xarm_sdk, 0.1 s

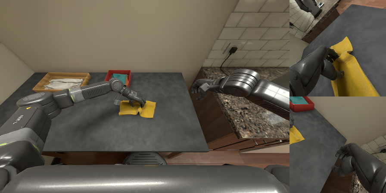R 394 -283 173, 0 0 -100, 99 14 0, 34, tips 15 22 124, 21 71 125, 4 71 125, -12 71 121, -27 74 109. L 422 50 19, 0 -1 -100, 0 100 -1, 44, tips 15 -17 124, 21 -76 125, 4 -76 125, -13 -77 122, -27 -79 109. Base. Head 0 53. Camera 67 -1 593, 60 0 -80, 0 -100 0
right.set_servo_cartesian([394.4, -282.5, 172.7, 180.0, -0.2, 98.0])
right.set_gripper_position(300)
right.move_thumb(14.9, 22.1, 123.9)
right.move_index(21.0, 70.7, 125.2)
right.move_middle(4.0, 71.4, 125.0)
right.move_ring(-12.5, 71.3, 121.2)
right.move_little(-27.4, 73.7, 109.5)
left.set_servo_cartesian([421.8, 50.4, 19.0, -179.2, -0.1, -179.7])
left.set_gripper_position(391)
left.move_thumb(15.0, -17.3, 124.5)
left.move_index(21.0, -76.4, 125.2)
left.move_middle(3.9, -76.5, 125.3)
left.move_ring(-12.7, -77.4, 121.6)
left.move_little(-27.3, -79.3, 109.3)
base.move(0.0, 0.0, 0.0)
head.move(0.0, 52.6)

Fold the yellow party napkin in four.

right.set_servo_cartesian([394.6, -282.6, 172.6, 180.0, -0.1, 98.0])
right.move_thumb(14.7, 21.8, 124.1)
right.move_index(21.0, 70.6, 125.2)
right.move_middle(4.0, 71.8, 124.9)
right.move_ring(-12.5, 71.4, 121.1)
right.move_little(-27.4, 74.0, 109.6)
left.set_servo_cartesian([422.2, 50.6, 14.3, -179.2, -0.2, -179.7])
left.set_gripper_position(392)
left.move_thumb(15.2, -17.2, 124.5)
left.move_index(21.0, -76.5, 125.2)
left.move_middle(4.0, -76.6, 125.3)
left.move_ring(-12.7, -77.6, 121.6)
left.move_little(-27.2, -79.5, 109.2)
base.move(0.1, 0.0, 0.0)
